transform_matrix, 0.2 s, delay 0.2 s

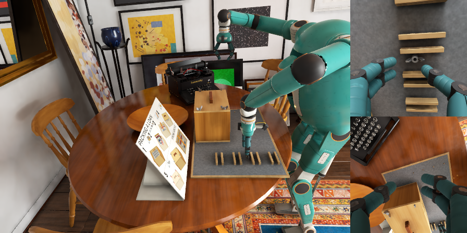R 439 -291 337, 0 -1 -100, -96 27 -1, 40, tips 0 -29 145, 12 28 146, -12 28 147. L 386 268 57, 0 -7 -100, 13 99 -7, 40, tips 0 29 146, 12 -28 147, -12 -28 147. Base. Camera 567 1273 736, 12 -89 -44, -99 -8 -9
right matrix: -0.275 -0.962 0.003 0.439 -0.961 0.275 -0.007 -0.291 0.006 -0.005 -1.000 0.337; gripper: 0.040; thumb: 0.000 -0.029 0.145; index: 0.012 0.028 0.146; middle: -0.012 0.028 0.147
left matrix: -0.992 0.129 -0.005 0.386 0.129 0.989 -0.075 0.268 -0.005 -0.075 -0.997 0.057; gripper: 0.040; thumb: 0.000 0.029 0.146; index: 0.012 -0.028 0.147; middle: -0.012 -0.028 0.147
base: 0.000 0.000 0.000

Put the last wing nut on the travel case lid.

right matrix: -0.275 -0.962 0.003 0.440 -0.962 0.275 -0.007 -0.291 0.006 -0.005 -1.000 0.336
left matrix: -0.992 0.129 -0.006 0.387 0.129 0.989 -0.071 0.267 -0.003 -0.071 -0.997 0.032; middle: -0.012 -0.029 0.147
